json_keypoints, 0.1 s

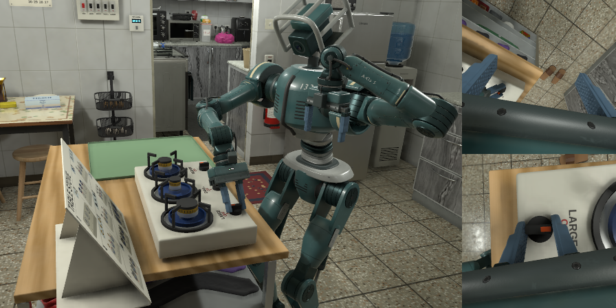R 518 185 85, 10 52 -85, 98 -17 0, 34. L 289 284 298, 0 0 -100, 1 100 0, 110. Base. Camera 1191 970 632, -60 -72 -35, -78 62 4
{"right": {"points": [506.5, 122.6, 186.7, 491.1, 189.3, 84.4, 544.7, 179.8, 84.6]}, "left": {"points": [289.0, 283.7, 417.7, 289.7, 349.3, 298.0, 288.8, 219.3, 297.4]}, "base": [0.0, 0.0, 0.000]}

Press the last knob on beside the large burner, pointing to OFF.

{"right": {"points": [506.6, 122.7, 186.8, 495.5, 188.5, 84.4, 540.5, 180.5, 84.6]}, "left": {"points": [289.1, 283.7, 417.4, 289.7, 349.3, 297.8, 288.8, 219.3, 297.1]}, "base": [0.1, 0.1, 0.000]}
